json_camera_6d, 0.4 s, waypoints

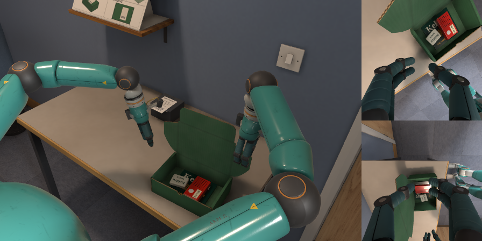R 187 103 873, -3 80 61, -55 49 -67, 28, tips 0 -23 146, 12 22 147, -12 22 146. L -108 62 1039, 21 80 57, 30 50 -81, 28, tips 0 23 146, 12 -22 146, -12 -22 146. Base. Camera 871, 2 -79 -61
{"right": {"position": [0.187, 0.103, 0.873], "rotation": [0.834, 0.350, -0.426, -0.551, 0.494, -0.673], "gripper": 0.028, "thumb": [0.000, -0.023, 0.146], "index": [0.012, 0.022, 0.147], "middle": [-0.012, 0.022, 0.146]}, "left": {"position": [-0.108, 0.062, 1.039], "rotation": [0.929, -0.345, 0.132, 0.301, 0.499, -0.813], "gripper": 0.028, "thumb": [0.000, 0.023, 0.146], "index": [0.012, -0.022, 0.146], "middle": [-0.012, -0.022, 0.146]}, "base": [0.000, 0.000, 0.000]}

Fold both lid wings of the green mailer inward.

{"right": {"position": [0.198, 0.078, 0.902], "rotation": [0.853, 0.333, -0.402, -0.522, 0.504, -0.689], "gripper": 0.028, "thumb": [0.000, -0.023, 0.146], "index": [0.012, 0.022, 0.147], "middle": [-0.012, 0.022, 0.147]}, "left": {"position": [-0.127, 0.045, 1.048], "rotation": [0.924, -0.201, -0.325, -0.179, 0.522, -0.834], "gripper": 0.028, "thumb": [0.000, 0.023, 0.146], "index": [0.012, -0.022, 0.146], "middle": [-0.012, -0.022, 0.146]}, "base": [0.000, 0.000, 0.000]}
